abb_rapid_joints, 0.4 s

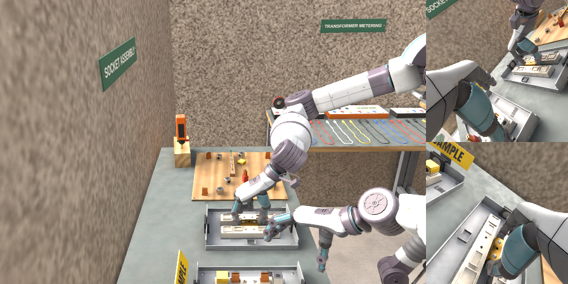R joints 82 20 -86 102 28 -81 78, 672 124 888, 1 0 -100, 99 11 1, 32, tips 22 22 153, 22 93 155, 9 56 79. L joints 62 89 -70 131 25 -26 50, 557 345 971, 31 -4 -95, -84 45 -30, 119, tips 21 14 152, 30 -130 154, 6 -130 154. Torso joints 515. Base. Camera 698 1068 1592, 9 -91 -41, -100 -9 -1
T_ROB_R: MoveAbsJ [81.9,19.9,-86.2,102.4,28.1,-81.4,78.1], vmax, fine, tool0;
T_ROB_R: g_MoveTo 32.3;
T_ROB_R: Set_thumb [21.6,21.8,152.9];
T_ROB_R: Set_index [21.5,92.9,154.5];
T_ROB_R: Set_middle [8.8,56.0,78.8];
T_ROB_L: MoveAbsJ [61.9,89.4,-70.1,130.9,25.2,-25.9,49.5], vmax, fine, tool0;
T_ROB_L: g_MoveTo 119.0;
T_ROB_L: Set_thumb [21.5,13.6,151.9];
T_ROB_L: Set_index [29.9,-129.6,153.6];
T_ROB_L: Set_middle [5.8,-130.2,154.5];
Set_torso [514.6];
Set_base [0.0,0.0,0.0];

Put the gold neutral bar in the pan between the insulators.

T_ROB_R: MoveAbsJ [81.4,19.7,-86.3,101.9,27.6,-81.2,78.1], vmax, fine, tool0;
T_ROB_R: g_MoveTo 17.2;
T_ROB_R: Set_thumb [22.5,34.5,151.1];
T_ROB_R: Set_index [22.7,81.2,152.6];
T_ROB_R: Set_middle [8.8,56.1,78.8];
T_ROB_L: Set_middle [5.8,-130.1,154.5];
Set_base [0.1,-0.1,0.0];
